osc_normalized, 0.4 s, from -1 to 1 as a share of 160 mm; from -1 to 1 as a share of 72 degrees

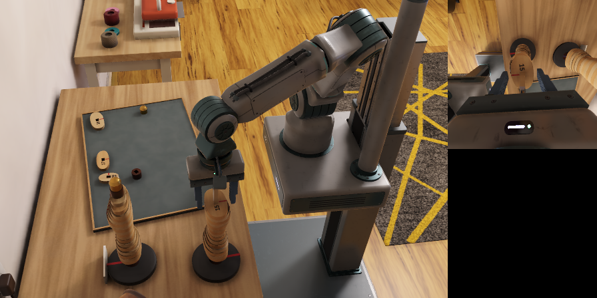R 374 379 232, -1 -1 -100, 100 9 -1, 62. Base. Camera 438 1070 1014, -9 -73 -67, -99 11 1

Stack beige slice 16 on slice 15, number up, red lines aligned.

[0.006, -0.315, 0.211, 0.000, 0.000, 0.000, -0.13, 0.000, 0.000, 0.000]
